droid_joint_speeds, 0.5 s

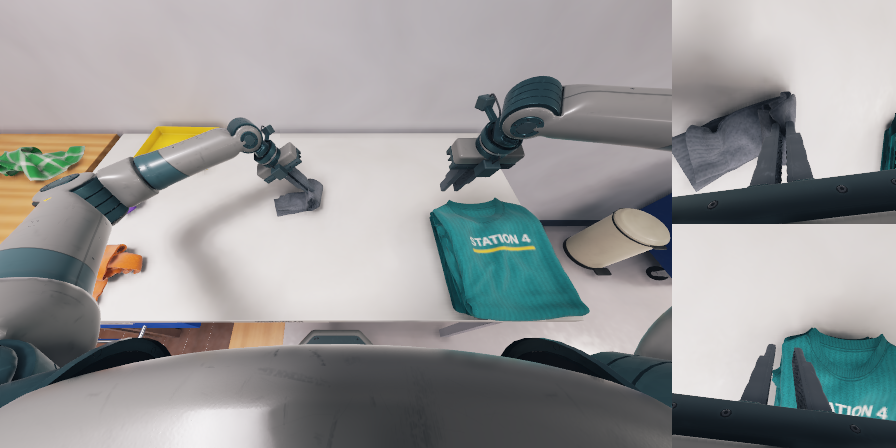R joints 102 61 -106 128 77 -77 68, 536 -309 974, 25 0 -97, 1 -100 1, 24. L joints 63 39 -74 99 84 -63 62, 628 90 859, 9 -52 -85, 13 -84 53, 7. Torso joints 716. Base. Head 0 57. Camera 125 -1 1427, 54 0 -84, 0 -100 0

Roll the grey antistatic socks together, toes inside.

[0.00, 0.00, 0.00, 0.00, 0.00, 0.00, 0.00, 0.81, -0.11, 0.08, 0.05, 0.02, 0.03, 0.15, -0.06, 0.96, 0.000, 0.000, 0.000, 0.000, 0.00, 0.00]
